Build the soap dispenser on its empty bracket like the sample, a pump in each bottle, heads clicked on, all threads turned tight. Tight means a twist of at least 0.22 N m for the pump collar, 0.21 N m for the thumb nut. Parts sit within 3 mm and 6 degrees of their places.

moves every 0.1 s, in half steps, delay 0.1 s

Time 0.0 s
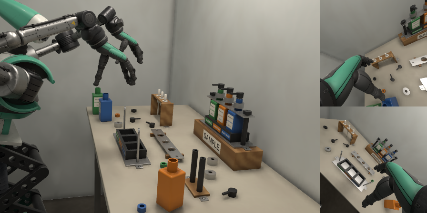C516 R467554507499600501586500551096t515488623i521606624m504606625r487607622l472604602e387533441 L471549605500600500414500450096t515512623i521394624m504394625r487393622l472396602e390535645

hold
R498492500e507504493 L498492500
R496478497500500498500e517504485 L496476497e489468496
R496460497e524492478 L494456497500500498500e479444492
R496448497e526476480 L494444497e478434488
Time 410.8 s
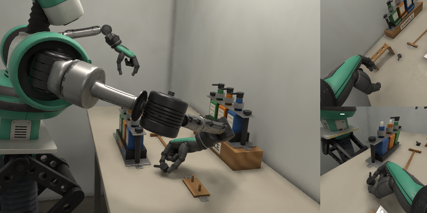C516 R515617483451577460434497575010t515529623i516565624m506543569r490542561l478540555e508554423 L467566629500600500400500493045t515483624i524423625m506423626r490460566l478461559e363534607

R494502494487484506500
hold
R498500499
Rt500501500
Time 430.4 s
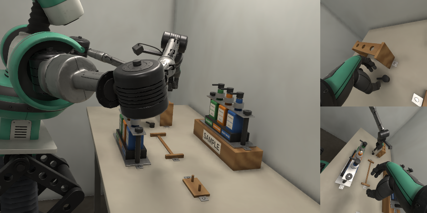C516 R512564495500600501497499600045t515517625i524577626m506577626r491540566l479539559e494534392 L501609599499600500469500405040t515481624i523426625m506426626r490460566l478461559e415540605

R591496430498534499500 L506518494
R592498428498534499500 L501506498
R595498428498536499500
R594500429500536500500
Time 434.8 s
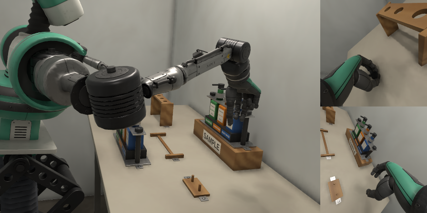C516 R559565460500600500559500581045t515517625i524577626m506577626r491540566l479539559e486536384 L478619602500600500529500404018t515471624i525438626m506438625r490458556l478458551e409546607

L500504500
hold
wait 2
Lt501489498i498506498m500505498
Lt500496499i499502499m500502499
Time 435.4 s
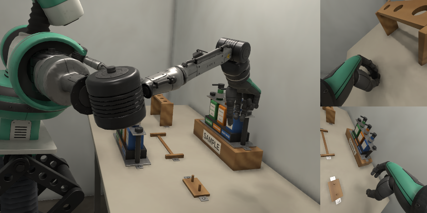C516 R559565460500600500559500581045t515517625i524577626m506577626r491540566l479539559e486536384 L478620602500600500529500404018t515471624i524438626m506438625r490458556l478458551e409547606

Lt500501500i500499500m500499500
Li501499500m500498500
Lt500501500i500498500m500498500
L500498500t500502500i500497500m500497500
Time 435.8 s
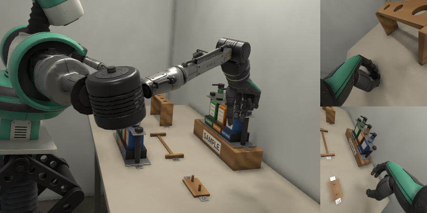C516 R559565460500600500559500581045t515517625i524577626m506577626r491540566l479539559e486536384 L478620602500600500529500404022t515473624i525437626m506436625r490458556l478458551e409547606

L500486500t500505500i500493500m500494500r500501501l500501501
L500472500500504500500t500505500i500493500m500494500r500503503l500500503
L500464500500518500500t500503500m500495500r500502506l500501503
L500464500500538500500t500501500i499498500l501503504
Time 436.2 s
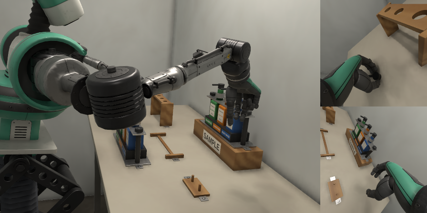C516 R559565460500600500559500581045t515517625i524577626m506577626r491540566l479539559e486536384 L478617602500600500528500404031t515477624i525431626m506431625r490459557l478459552e408546607

L500468500500560500500t500503500i499496500m500496500l501502505e448472515
L498476499500578500500r500500502l500500503e431474516
L498480499500586500500t500502500r500500502l500499503e422482512
L498486499499588502500r500500502l500500502e416488509
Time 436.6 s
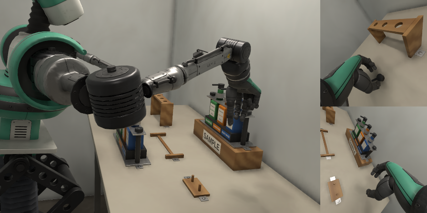C516 R559565460500600500559500581045t515517625i524577626m506577626r491540566l479539559e486535384 L478610602500600500488500401038t515480624i524426626m506427625r490460562l479461557e398541609

L500486500498588499500r500500502e415490503
L498492499498590499500r500500502e416494499
L500492500498590499500
L499494502498588499500
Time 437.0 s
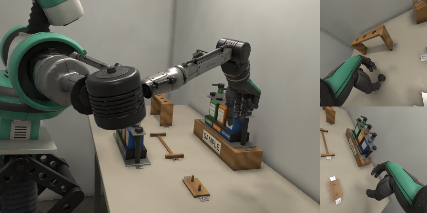C516 R559565460500600500559500581045t515517625i524577626m506577626r491540566l479539559e486536384 L478608602499600500430500429040t515481624i523425626m506426625r490460565l478461559e381539610

L499498502498584499500
L499498502498582499500
L499500502498578499500
L501500503498574499500
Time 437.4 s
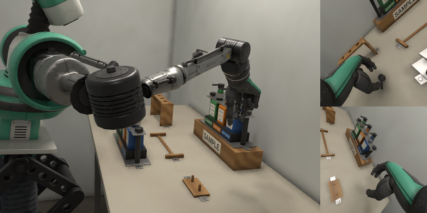C516 R559565460500600500559500581045t515517625i524577626m506577626r491540566l479539559e486536384 L478607602499600501401499484040t515481624i523425626m506426625r490460566l478461559e372539609

L501502503497576501500
L501502503498580499500
L500502500498582499500
L501504498498586499500e556504505
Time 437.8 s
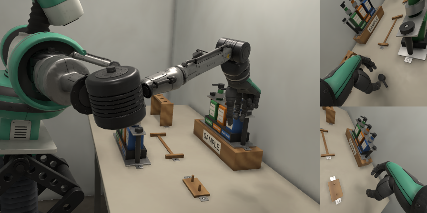C516 R559565460500600500559500581045t515517625i524577626m506577626r491540566l479539559e486536384 L478607603500600500408499539040t515481624i523425626m506426625r490460566l478461559e375539610

L501508498500588500500
L502510501500582500500
L500514500500570500500
L500512500500548500500
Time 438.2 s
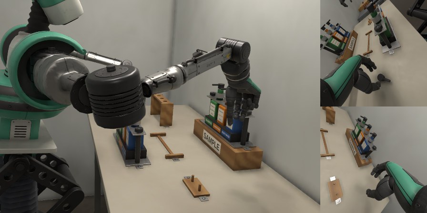C516 R559565460500600500559500581045t515517625i524577626m506577626r491540566l479539559e486535384 L478609603500600500447500585040t515481624i523425626m506426625r490460566l478461559e389541610

L500508500500530500500e533500497
L499504502500514500500
hold
hold
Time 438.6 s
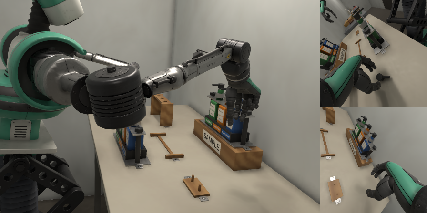C516 R559565460500600500559500581045t515517625i524577626m506577626r491540566l479539559e486536384 L478611603500600500471500596040t515481624i523425626m506426625r490460566l478461559e396542610

L498500499
hold
hold
hold
L501516498
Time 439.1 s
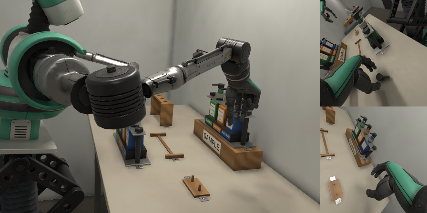C516 R559565460500600500559500581045t515517625i524577626m506577626r491540566l479539559e486536384 L478611603500600500471500596040t515481624i523425626m506426625r490460566l478461559e396542610

L503532499t500497500i500504500m500502500
L501540498t500495500i500506500m500505500
L500538500t500495500i500506500
L500524500t500496500i500506500m500505500
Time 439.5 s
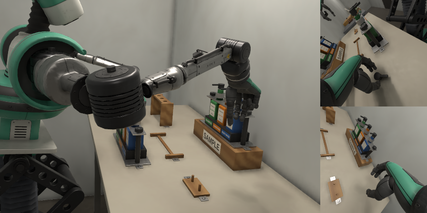C516 R559565460500600500559500581045t515517625i524577626m506577626r491540566l479539559e486536384 L478616602500600500471500596035t515478624i523428626m506428625r490460566l478461559e397544609

Lt500496500i500506500m500505500
Lt500496500i500506500m500505500
Lt500496500i500506500m500505500
Lt500496500i500506500m500505500
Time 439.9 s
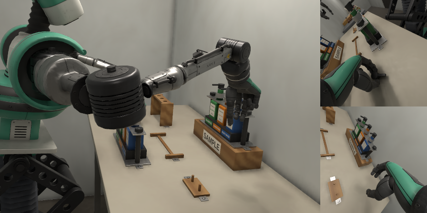C516 R559565460500600500559500581045t515517625i524577626m506577626r491540566l479539559e486536384 L478620602500600500471500596023t515473624i524436626m506434625r490460566l478461559e398546609

Lt500501500i500501499m500505500
Lt500498499i500503499m500501500
Lt501486497i499507498m500504498r500500499l501500499
Lt502476492i498512496m500507496r500500497l501500497
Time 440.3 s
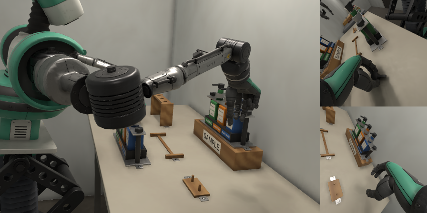C516 R559565460500600500559500581045t515517625i524577626m506577626r491540566l479539559e486536384 L478620602500600500471500596021t515474625i524438626m506438626r490460566l478461559e398545609

Lt502478493
Li498512496m499509496r500500497
Lm499510496r500500497l501500498
L500498500l501499498
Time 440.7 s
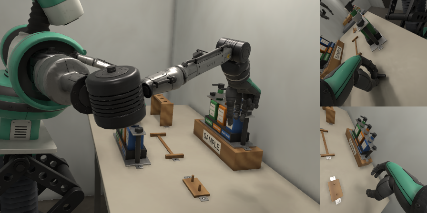C516 R559565460500600500559500581045t515517625i524577626m506577626r491540566l479539559e486536384 L478620602500600500471500596017t514470624i524439626m506438625r490460562l479461557e398545609

L504488498r500500497l500499498
L511474490500498500500t503480494r500500497l500500498
L530458471500492500500
L550446451500488500500r500499498l500499498e523476498
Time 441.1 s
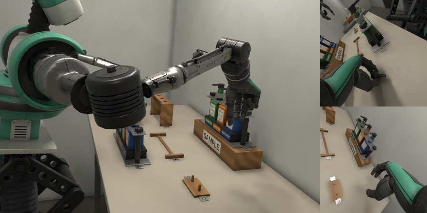C516 R559565460500600500559500581045t515517625i524577626m506577626r491540566l479539559e486536384 L480616601500600500469500595017t514471624i524439626m506438625r490460559l479460554e398545609

L561436430500486500500
L561430418500484500500
L552428410500484500500r499499499l500499499
L542426403500484500500e522466495
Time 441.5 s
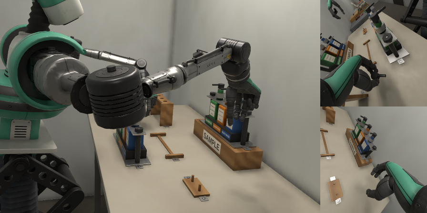C516 R559565460500600500559500581045t515517625i524577626m506577626r491540566l479539559e486535384 L492602586500600500459500591017t514471624i524439626m506438625r490459557l479459552e403540608

L528428399500484500500e515460495
L513428397501482498500r500499499l500500499e508458495
L498428395499482497500
L483430395498482499500
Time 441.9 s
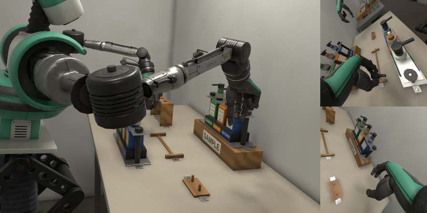C516 R559565460500600500559500581045t515517625i524577626m506577626r491540566l479539559e486535384 L497587564500600501448499586017t514471624i524439626m506438625r490458556l478458551e407532607

L469436395497482501500
L457440400498484499500t504478493i497513496r500499500e490454496
L448452410498484499500t504476492i497514495m500511496
L446462424499484502500t504473490i497516494m500512495
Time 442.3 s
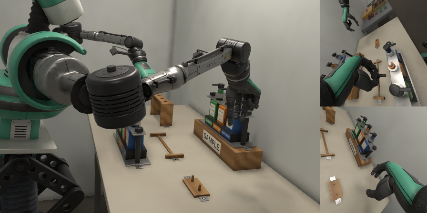C516 R559565460500600500559500581045t515517625i524577626m506577626r491540566l479539559e486535384 L490574542501600501438500579017t515471624i524439626m506438625r490458556l478458551e405523607

L458478447499488502500t504472489
L471494470497492501500m499512494
L487502487
hold
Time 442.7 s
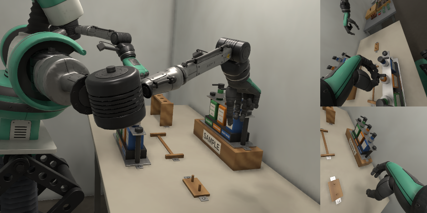C516 R559565460500600500559500581045t515517625i524577626m506577626r491540566l479539559e486536384 L482570532500600500432500574016t515470624i525440626m506439625r490457556l478458551e403518606

L500500500
hold
hold
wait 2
L497508501497498498500
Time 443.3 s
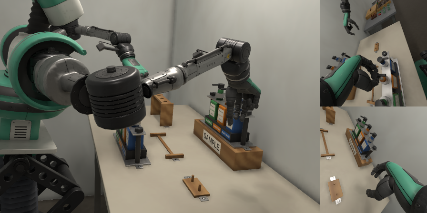C516 R559565460500600500559500581045t515517625i524577626m506577626r491540566l479539559e486536384 L482570532500600499432500574016t515470624i525440626m506439625r490457556l478458551e402518606

L496516502493496496500
L496522502492496497500i496517494
L497526501e492506505
L497528501
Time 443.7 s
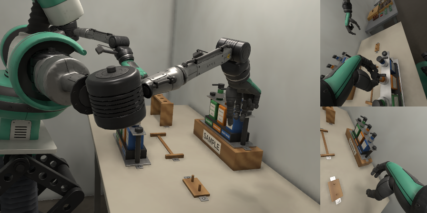C516 R559565460500600500559500581045t515517625i524577626m506577626r491540566l479539559e486536384 L481573532502600496431505572016t515470624i525440626m505439625r490457556l478458551e400521607

L498524499
L498524499
L500526500
L499522502500500500500
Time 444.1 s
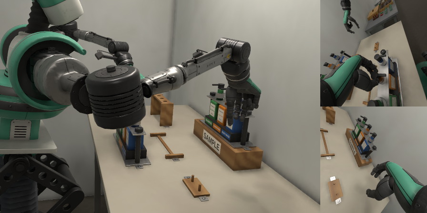C516 R559565459500600500559500581045t515517625i524577626m506577626r491540566l479539559e486535384 L481578532502600495431505572015t515470624i524440626m505439624r490457556l478458551e400522607

hold
hold
Lt502480493i497513495m500509497
Lt500493498i499504498m500503499
Lt500501500i500499500m500499500
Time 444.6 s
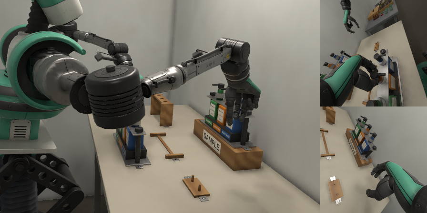C516 R559565459500600500559500581045t515517625i524577626m506577626r491540566l479539559e486535384 L481579532503600495431506572014t516469624i524440626m505439624r490457556l478458551e400522608

Lt500501500i500499500
Lt500502500i500498500m500498500
L500502500t500502500i500498500m500498500
L498486499503500502500t500505500i500493500m500494500r500501501l500501501
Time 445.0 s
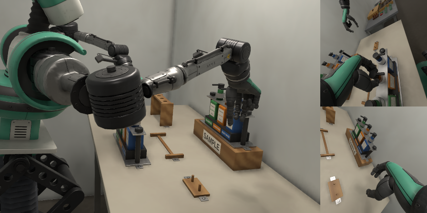C516 R559565460500600500559500581045t515517625i524577626m506577626r491540566l479539559e486536384 L481581532502600495431505572019t515472624i524438626m505437624r490457556l478458551e401523608

L498468499506500502500t500506500i500489499m501490501r500502504
L500460500508500503500t500504500i500492499m501493501r500501504l501502505
L500462500507500504500t500497501i500506500m501502501r500501509l501502508
L500476500t500495501i500504501m501504501r500501507l501501507
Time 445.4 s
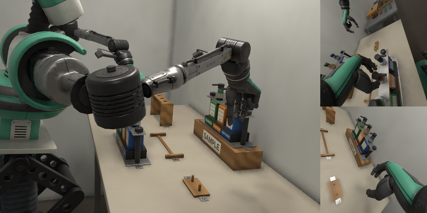C516 R559565460500600500559500581045t515517625i524577626m506577626r491540566l479539559e486535384 L481574533501600499430501572034t515477624i524428625m506428625r490459560l478460554e402519607

Li500505500m500504500
Lt500495500i500506500m500505500
Lt500495500i500507500m500505500
Lt500495500i499506500m500505500
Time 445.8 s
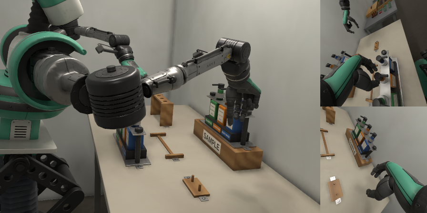C516 R559565460500600500559500581045t515517625i524577626m506577626r491540566l479539559e486535384 L481572533500600500431500572022t515472625i524435626m506434625r490460566l479461559e402519606

Lt500495500i499507500m500505500
Lt500495500i500507500m500505500
Lt500495500i500507500m500505500
Lt500495500i500506499m500505500
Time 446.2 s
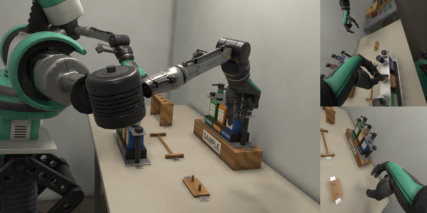C516 R559565460500600500559500581045t515517625i524577626m506577626r491540566l479539559e486535384 L481572533500600500431500572008t515466625i524444626m506440626r490460566l479461560e402519606

Lt500495500m500505500
Lt500495500m500506500
L500500500t500497499i500501499m500502499
L500506500t500493497i499503499m500503498r500500498l500500499
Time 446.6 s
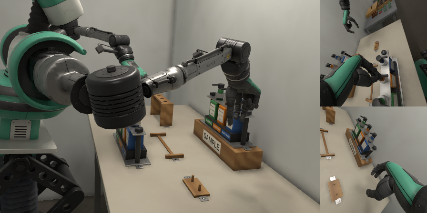C516 R559565460500600500559500581045t515517625i524577626m506577626r491540566l479539559e486535384 L481573533500600500431500572000t515460625i524449625m506448626r490460566l479461560e402519606

L500514500t501489496i498505498m500504497r500500497l500500497
L500520500t501492498i499504499m500503499r500500497l501500497e503500499
L497526501t501495499i499503499m500501500r500500497
L500530500t501491497i499505498m499503499r500500497l501499498
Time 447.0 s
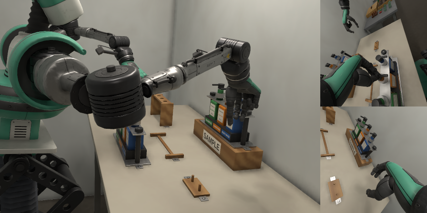C516 R559565460500600500559500581045t515517625i524577626m506577626r491540566l479539559e486535384 L481574533500600500430500572000t515458624i523450625m507449624r490460563l479461557e402519606

L499532502t501489496r500500497l500500498
L499532502r500500497l500500498
L499532502r500500497l500500498
Ll500499498
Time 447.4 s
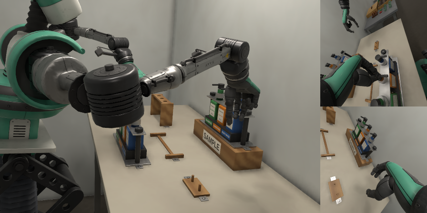C516 R559565459501600500559500581045t515517625i524577626m506577626r491540566l479539559e486535384 L481575532501600500430501572000t515459624i523451625m506450624r490460560l479461554e402519606

hold
Lr500499498l500499498
L499522502
L499514502
L501504503r499499499l500499499
L499496502
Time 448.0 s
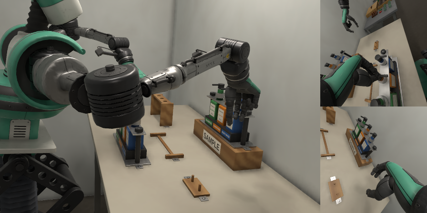C516 R559565459500600500559500581045t515517625i524577626m506577626r491540566l479539559e486535384 L481575532500600500430500572000t514458624i523451625m506450624r490459557l478459551e402519606

L500494500t501497498i500498500m501497500r500500501l500500501
Lt501511500i501487501m501487501r500501506l501501503
Lt500520501i500482501m500481501l501502507
Lt500519501i500482500m500483501l500501504
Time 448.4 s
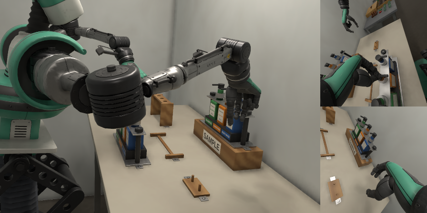C516 R559565460500600500559500581045t515517625i524577626m506577626r491540566l479539559e486535384 L481574533500600500431500572000t515458623i524447625m506446624r490459558l478459552e402519606

Lr500500502
Lt500505500r500500502l500500502
Li500498500r500500502
Lr500500502
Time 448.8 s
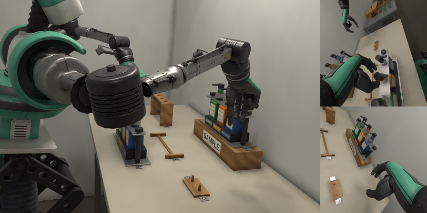C516 R559565460500600500559500581045t515517625i524577626m506577626r491540566l479539559e486535384 L481574533500600500431500572032t515477624i524430625m506429625r490460563l478460557e402519606

Lr500500502l500500501
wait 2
Ll501501501
L500508500
L501516498
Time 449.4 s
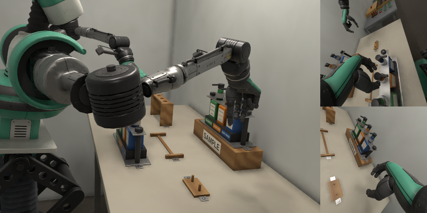C516 R559565460500600500559500581045t515517625i524577626m506577626r491540566l479539559e486535384 L481574533500600500431500572034t515478624i524429625m506429625r490460566l479461559e402519606

L501520498
L501518498t500497500i500503500m500503500
L500512500t500491500i500508500m500508500
Lt500493500i500507500m500506500
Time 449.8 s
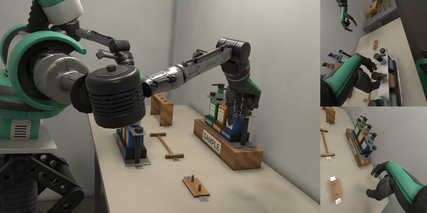C516 R559565460500600500559500581045t515517625i524577626m506577626r491540566l479539559e486535384 L481578532500600500431500572031t515477624i524430625m506430625r490460566l479461560e403520606

Lt500495499i499502499m500502499r500500499l500500499
Lt501491498i499504499m500504499r500500497l500500498
Lt501489497i499505499m500505498l501500497
Lt501492498i500505499r500500497
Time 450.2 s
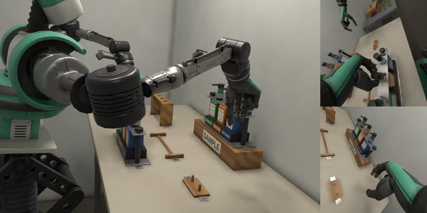C516 R559565460500600500559500581045t515517625i524577626m506577626r491540566l479539559e486535384 L481578532500600500431500572020t515470624i523435625m506435625r490460564l479461558e403520607

Lt500492498i500505499r500500497l501499497
L500498500
L500496500t500491498r500500497l500500498
L500494500t501490498i499505499m500505499r500500497l500500498
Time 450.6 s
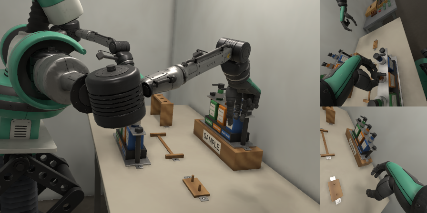C516 R559565460500600500559500581045t515517625i524577626m506577626r491540566l479539559e486535384 L481578532500600500431500572019t515470624i524436625m506436625r490460561l479460555e403520607

Ll500500498
Lr500499498l500499498
Lt501489497r500499498l500499498
hold
hold
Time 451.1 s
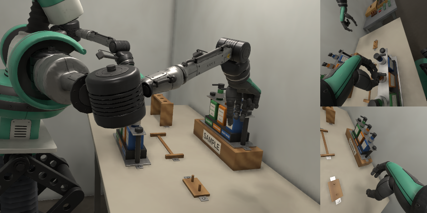C516 R559565460500600500559500581045t515517625i524577626m506577626r491540566l479539559e486535384 L481578532500600500431500572019t515470624i524436625m507436625r490459557l479460552e403520607

L500500500t500495499i499503499m500503499
L500502500t500501500i500501500m500501500r500500501l500500501e498492499
Li500499500m500499500
L498500499t500501500i500498500m500498500
Lt500502500i500497500m500497500
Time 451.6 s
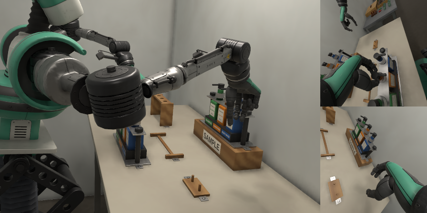C516 R559565460500600500559500581045t515517625i524577626m506577626r491540566l479539559e486536384 L481578533500600500430500572021t515472625i524435626m507435626r490459558l478460552e403519606

L500498500t500503500i500497500m500497500
L500486500t500506500i500495500m500495500r500500502l501501502
L499470502500498500500t500504500r500501504l501501504
L495458518500492500500l500501503
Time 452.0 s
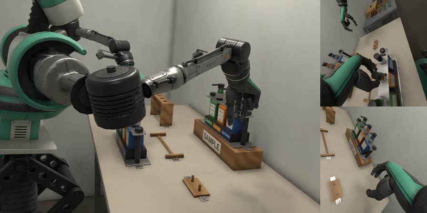C516 R559565460500600500559500581045t515517625i524577626m506577626r491540566l479539559e486536384 L481577532500600500431500572028t515475625i524431626m507431626r490459558l478460553e403519606

L493452541500484500500r500502503
L489458574500478500500t500506500i500494500m500494500r500500502l500500502
L485468599500472500500r500500502
L481480616500470500500e416524509
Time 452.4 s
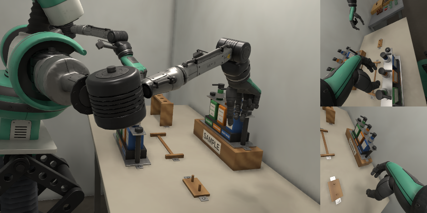C516 R559565459500600500559500581045t515517625i524577626m506577626r491540566l479539559e486536384 L480568541500600500423500564035t515478625i524428626m507428626r491461563l478461556e394519608

L481488620500470500500r500500502l500500502e420526504
L481492620502472501500e429528500
L481494620502472501500e437524496
L483496621502472501500r499499501e447524495
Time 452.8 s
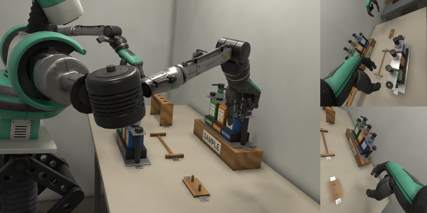C516 R559565460500600500559500581045t515517625i524577626m506577626r491540566l479539559e486535384 L476565566500600500411501546045t515483625i524423626m507423626r491461565l478461559e377525609

L483498621502472501500
L483500621502472501500
L483502621502470501500
L481504620502470501500
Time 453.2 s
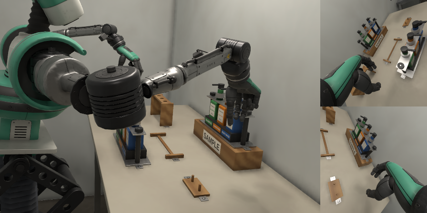C516 R559565460500600500559500581045t515517625i524577626m506577626r491540566l479539559e486536384 L473564592500600500404500527045t515483625i524423626m507423626r490460566l478461559e367530608

L482502619502470501500
L483502610502472501500
L485504595500474500500
L491502567501480498500
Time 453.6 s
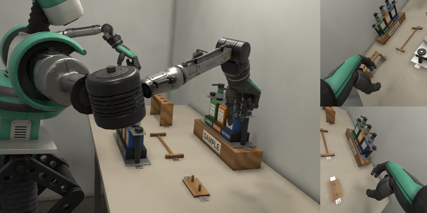C516 R559565460500600500559500581045t515517625i524577626m506577626r491540566l479539559e486536384 L469565617499600500400500505045t515483625i524423626m507423626r490460566l478461559e363533607

L494502539503484499500
L498500515
L500500504
hold
